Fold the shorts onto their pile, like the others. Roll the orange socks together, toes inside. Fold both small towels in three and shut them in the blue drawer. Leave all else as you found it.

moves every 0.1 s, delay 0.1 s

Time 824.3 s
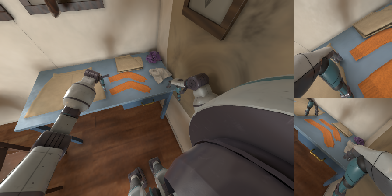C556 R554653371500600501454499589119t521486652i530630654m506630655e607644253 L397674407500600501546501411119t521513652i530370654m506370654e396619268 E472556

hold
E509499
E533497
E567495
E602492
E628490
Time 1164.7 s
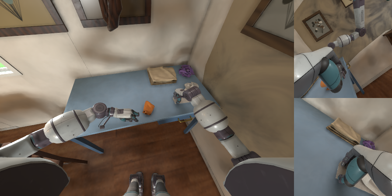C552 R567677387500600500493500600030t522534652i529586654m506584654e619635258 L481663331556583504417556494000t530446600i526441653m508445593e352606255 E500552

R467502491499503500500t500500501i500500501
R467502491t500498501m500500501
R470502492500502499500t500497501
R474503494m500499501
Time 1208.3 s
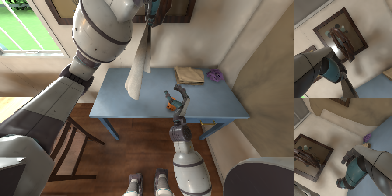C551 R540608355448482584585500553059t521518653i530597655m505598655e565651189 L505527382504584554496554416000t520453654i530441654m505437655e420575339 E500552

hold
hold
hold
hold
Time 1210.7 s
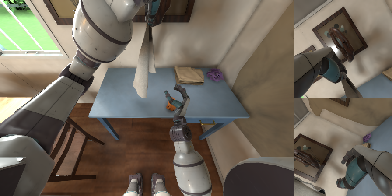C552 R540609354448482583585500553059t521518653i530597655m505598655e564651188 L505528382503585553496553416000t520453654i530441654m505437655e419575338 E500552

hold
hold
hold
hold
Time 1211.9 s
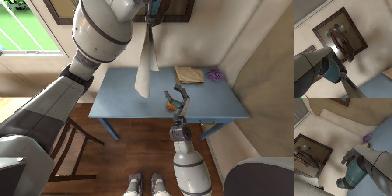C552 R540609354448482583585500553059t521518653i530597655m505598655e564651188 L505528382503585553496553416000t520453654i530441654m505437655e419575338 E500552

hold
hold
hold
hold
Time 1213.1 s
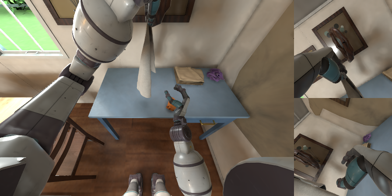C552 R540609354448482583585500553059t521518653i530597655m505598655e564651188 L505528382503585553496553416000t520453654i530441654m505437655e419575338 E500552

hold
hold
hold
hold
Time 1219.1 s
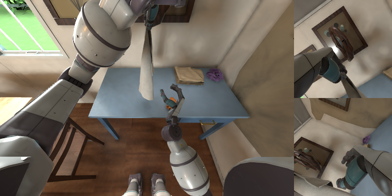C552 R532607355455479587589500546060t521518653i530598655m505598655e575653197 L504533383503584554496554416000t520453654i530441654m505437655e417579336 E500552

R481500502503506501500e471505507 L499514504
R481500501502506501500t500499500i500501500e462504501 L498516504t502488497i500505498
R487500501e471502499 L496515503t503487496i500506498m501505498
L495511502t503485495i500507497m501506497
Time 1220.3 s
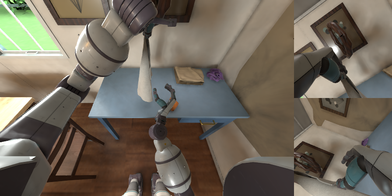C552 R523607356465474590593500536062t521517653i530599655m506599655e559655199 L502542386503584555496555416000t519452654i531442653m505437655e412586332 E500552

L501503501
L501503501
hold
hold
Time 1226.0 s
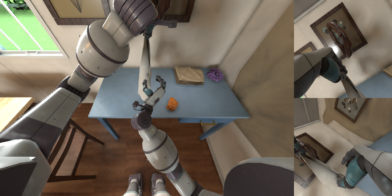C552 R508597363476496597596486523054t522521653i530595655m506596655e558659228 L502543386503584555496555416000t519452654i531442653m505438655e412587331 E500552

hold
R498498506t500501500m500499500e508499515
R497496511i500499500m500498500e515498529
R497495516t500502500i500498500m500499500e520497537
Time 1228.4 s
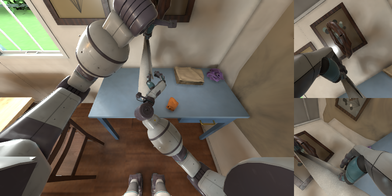C552 R511596376476497597596486523016t521539653i530576654m506575655e571656248 L502543386503584555496555416000t519452654i531442653m505438655e412587331 E500552

Rt500504500i500496500m500495500
R498500500t500504500i500496500m500495500
Rt500504500i500495500m500495500
Rt500504500i500495500m500495500
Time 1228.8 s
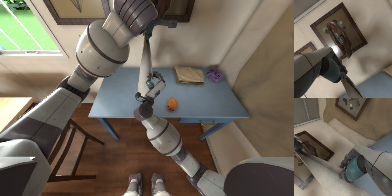C552 R510596376476497597596486523006t522543653i530571655m506568655e570656248 L502543386503584555496555416000t519452654i531442653m505438655e412587331 E500552

Rt500504500i500495500m500495500
Rt500505500i500494500m500495500
Rt500507499i500493499
Rt500504499i500494499m500498499
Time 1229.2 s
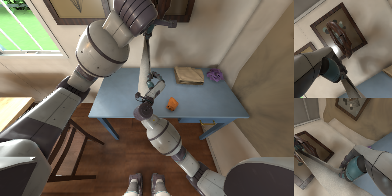C552 R510596376476497597596486523001t521544654i530568656m506564655e570656248 L502543386503584555496555416000t519452654i531442653m505438655e412587331 E500552

Rt501512496i499492497m500495497
Rt501519494i499488495m501493496
Rt502523492i499486494m501492496
Rt502522493
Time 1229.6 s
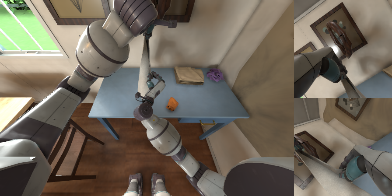C552 R510596376476497597596486523000t521544654i530566656m505563655e570656248 L502543386503584555496555416000t519452654i531442653m505438655e412587331 E500552

hold
hold
hold
hold
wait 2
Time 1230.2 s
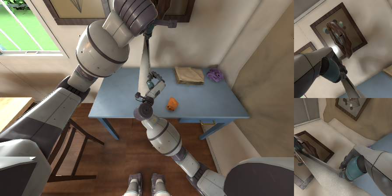C552 R510596376476497597596486523000t521544654i530566655m506562655e570656248 L502543386503584555496555416000t519452654i531442653m505438655e412587331 E500552

hold
hold
hold
hold
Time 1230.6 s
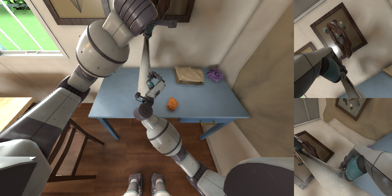C552 R510596376476497597596486523000t521544654i530566655m506562655e570656248 L502543386503584555496555416000t519452654i531442653m505438655e412587331 E500552

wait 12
R502499500500499498500 L498500499501501500500
R504498499499498496500 L496500499
R506496499498497493500 L493501498501502500500
R507494499498496491500 L492501497500503500500
R509493500498495489500e532492506 L490501496500504500500
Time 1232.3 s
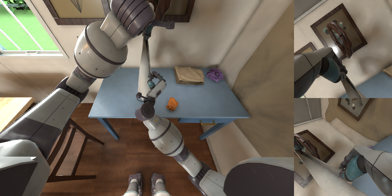C552 R511596375474499596595481526000t521544654i530566655m506562655e573655248 L501543385504583555495556417000t519452654i531442653m505438655e409587330 E500552

R510492500498494489500 L489501496501504500500
R510491500498494488500 L489502496501504500500
R509491499498494488500 L488503497501503500500
R508490499498494487500 L488502497501503500500
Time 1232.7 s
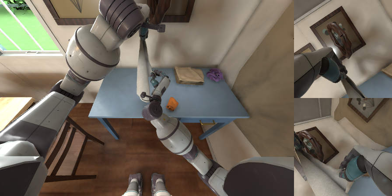C552 R514593376467507594589468533000t521544654i530566655m506562655e586652251 L497544384507583556490556418000t519452654i531442653m505438655e403590327 E500552

R508490499497493487500 L488502496501504500500
R508490500497494488500e536484512 L488501496501504500500
R508489500498494488500 L488501496500504500500
R507489500498494488500 L489502496500503500500
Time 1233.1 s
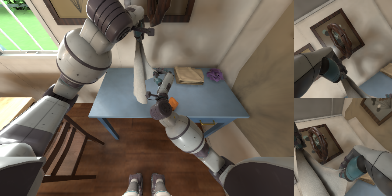C552 R517590375461516591579454542000t521544654i530566655m506562655e599647254 L492545383509582557486558419000t519452654i531442653m505438655e397592322 E500552

R507489499497494487500 L489502496501503500500
R507487499497494487500 L489502496501504500500
R507487499498494488500 L488502497501504500500e480502486
R506487500498494488500 L488501497501504499500e480501486
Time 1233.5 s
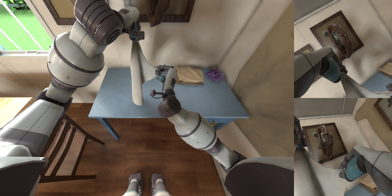C552 R519586375458527587566443549000t521544654i530566655m506562655e612639259 L488545381512581557482558421000t519452654i531442653m505438655e391593318 E500552

R505487500497494488500 L488501496501503499500
R503486499497493487500e530471519 L488502496501503499500
R502485499498493487500e528470519 L488502496501504500500
R501485499498494488500e525469520 L488502497501504500500
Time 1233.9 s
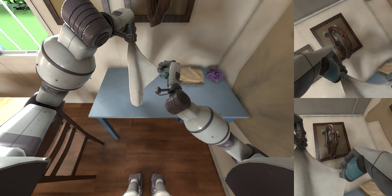C552 R521581374456537582551435556000t521545654i530565655m506562655e624629265 L483546379515580558479560423000t519452654i531442653m505438655e383594312 E500552

R500483499497494488500e522469520 L488501497501504500500
R499483499497494488500e521468520 L488502497500503499500
R500483499497494487500 L488503496500504499500
R500482500497494487500 L488503496501504500500
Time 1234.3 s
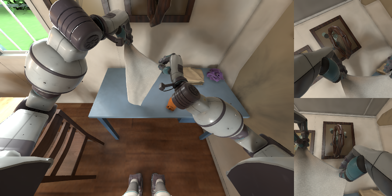C552 R521575374457547577534429562000t521545654i530565655m506562655e633617273 L479547378518580558475561424000t519452654i531442653m505438655e377595306 E500552

R499481500497493488500 L488502496501504500500
R499481500497493488500i499487495 L488501496501503499500
R498481500497494488500 L488501497501503499500
R498481500498494488500 L488502497501504500500
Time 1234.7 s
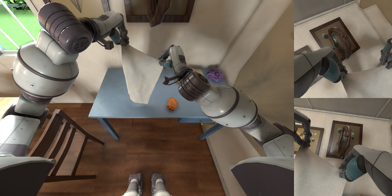C552 R521569373459555573519427566000t521545654i530565655m506561655e639604281 L475547377521579558472561426000t519452654i531442653m505438655e370595299 E500552

R496481500498494488500 L488502497501504500500
R495480500497494487500e508465522 L488502496501504499500
R494479500497494487500e504464524 L488502496501504499500
R492479500497494487500e502467524 L487501497501503499500
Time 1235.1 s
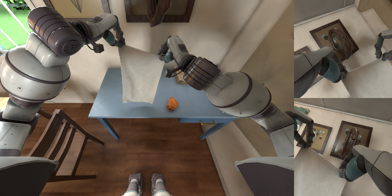C552 R520561373465565567498428569000t521545654i531565655m506561655e642592290 L470548375525578558468563429000t519452654i531442653m505438655e364595292 E500552

R491481499497494488500e498471524 L488502497500503500500
R490481499497494489500 L489501497500503500500
R491482500497495490500 L490502497501503500500
R493485500498496492500 L491501498501503499500
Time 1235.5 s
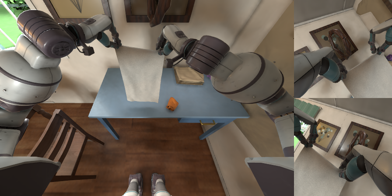C552 R517554373472573562481432571000t521545654i531565655m506561654e641580299 L465549373528577557465563431000t520452654i531442653m505438655e358594285 E500552

R495490500499497494500 L494501498
R498495500499498497500 L496500499
hold
hold
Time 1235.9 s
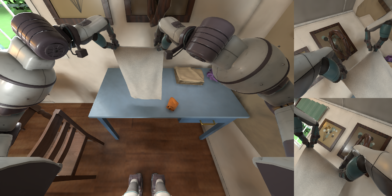C552 R514549372476577560472436571000t521545654i531565655m506561654e639574305 L463549373531576557464565433000t520452654i531442653m505438655e355593280 E500552

hold
hold
hold
R500500500
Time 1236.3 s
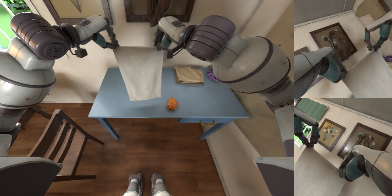C552 R514549372476577559472436571000t521545654i531565655m506561654e639574305 L463549373531576557464564433000t520452654i531442653m505438655e355593280 E500552

hold
hold
hold
hold
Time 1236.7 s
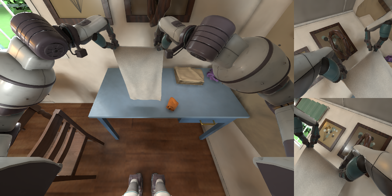C552 R514549372476577559472436571000t521545654i531565655m506561654e639574305 L463549373531576557464564433000t520452654i531442653m505438655e355593280 E500552

hold
hold
hold
hold
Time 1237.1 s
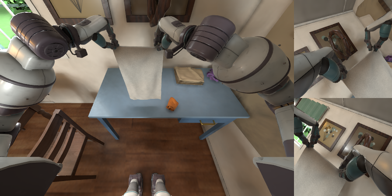C552 R514549372476577559472436571000t521545654i531565655m506561654e639574305 L463549373531576557464564433000t520452654i531442653m505438655e355593280 E500552

hold
hold
hold
hold
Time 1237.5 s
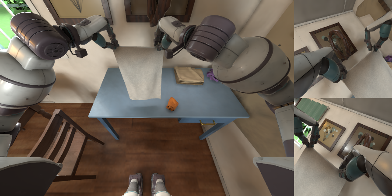C552 R514549372476577559472436571000t521545654i531565655m506561654e639574305 L463549373531576557464564433000t520452654i531442653m505438655e355593280 E500552

hold
hold
hold
hold
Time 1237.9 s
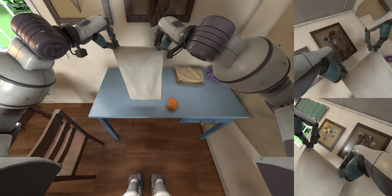C552 R514549372476577559472436571000t521545654i531565655m506561654e639574305 L463549373531576557464564433000t520452654i531442653m505438655e355593280 E500552

hold
hold
hold
hold
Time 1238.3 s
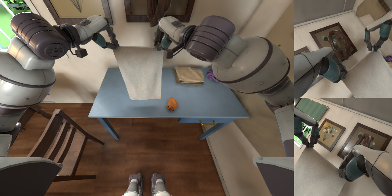C552 R514549372476577559472436571000t521545654i531565655m506561654e639574305 L463549373530576557464564433000t520452654i531442653m505438655e355593280 E500552

hold
hold
hold
hold
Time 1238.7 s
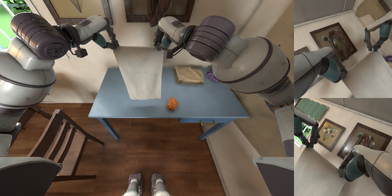C552 R514549372476577559472436571000t521545654i531565655m506561654e639574305 L463549373530576557464564433000t520452654i531442653m505438655e355593280 E500552

hold
hold
hold
hold
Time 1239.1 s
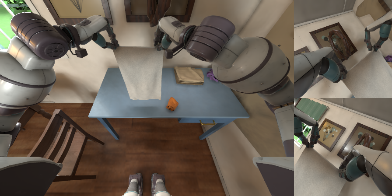C552 R514549372476577559472436571000t521545654i531565655m506561654e639574305 L463549373530576557464564433000t520452654i531442653m505438655e355593280 E500552

hold
hold
hold
R502504500 L503504500500499501500
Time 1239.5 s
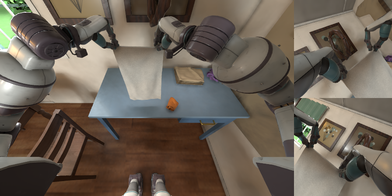C552 R514549372476577559472436571000t521545654i531565655m506561654e639574305 L463549373530576557464564433000t520452654i531442653m505438655e355593280 E500552

R505509501 L506509501500498501500
R507515501500501500500 L510515501500496500500
R509519502500502500500 L512519501500494500500
R508523502501502499500 L512524501500494500500
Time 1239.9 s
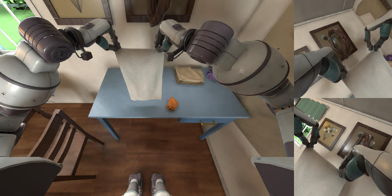C552 R516552373476577560472436571000t521545654i531565655m506561654e641576302 L465552373529577557465564432000t520452654i531442653m505438655e358596281 E500552

R507526503500502499500e507510486 L510526502500494501500
R504527504e505509488 L506528504
R502527508499501500500 L502528507499498501500
R500529512498500499500 L499529512498499501500
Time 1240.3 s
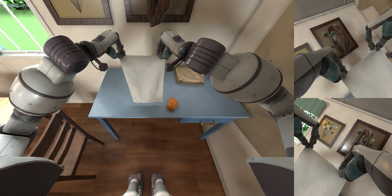C552 R518562374478577560474436572000t521545654i531565655m506561654e643580297 L469562374524577559470564429000t519452654i531442653m505438655e363604281 E500552

R499527515498500499500 L499527516
R500526517 L499526517499500501500
R500525517498500500500 L499525518498500501500
R500523518 L500523518498500501500
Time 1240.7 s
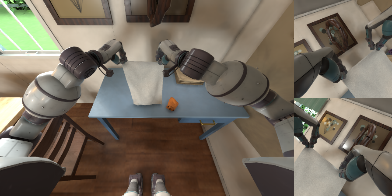C552 R519573380479578558473438574000t521545654i531565655m506561654e642585295 L468574380523578558470562427000t519452654i531442653m505438655e365609278 E500552

R500521520499500499500e496505501 L500521520
R500521522499500499500e496504503 L500521522499500501500
R500520523498500499500 L500520523499500501500
R500520524 L500520524498500501500
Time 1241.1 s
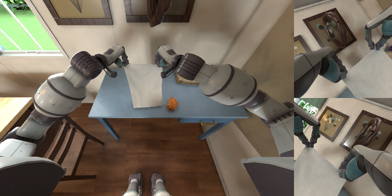C552 R518582388480580557473440575000t521544654i531565655m506561654e640588295 L468582388522580556470560426000t519452654i531442653m505438655e367611278 E500552

R501518525499500500500 L499519524
R501519524499500500500 L500519524499500500500
R501520523498500499500 L500521523498500501500
R500520522 L500520522
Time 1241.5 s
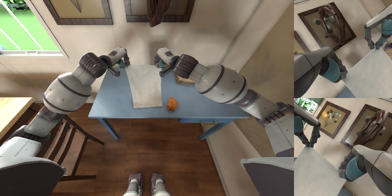C552 R518590397480581555472442576000t521544654i531565655m506561654e637590297 L468590397521581554469558425000t519452654i531442653m505438655e370613281 E500552

R500520522498500500500e493503505 L499519522499500501500
R500522522498500500500e493503505 L500521522498500500500
R500520522 L500520522
R500521522498500499500 L500521522498499501500
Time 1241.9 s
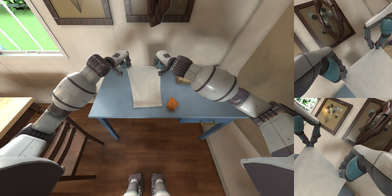C552 R518598406481583553472444578000t521544654i531565655m506561654e634592299 L468598406521583552468556423000t519452654i531442653m505438655e374614284 E500552

R500521522 L500521522
R501519522498500499500 L500519522499500501500
R501521522 L500521522499500501500
R500520522499500499500 L499520522498500501500
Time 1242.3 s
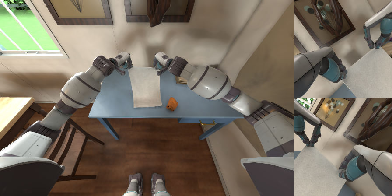C552 R518606414482584551471446579000t521544654i531565655m506561654e630594302 L468606414520584550468554422000t519452654i531442653m505438655e378615287 E500552

R500520522499500499500 L500521522
R501520522498500500500e490500509 L500520522498500501500e507498510
R500521522498500500500e490500509 L500521521e508498511
R501520522498500499500 L500519522499500501500
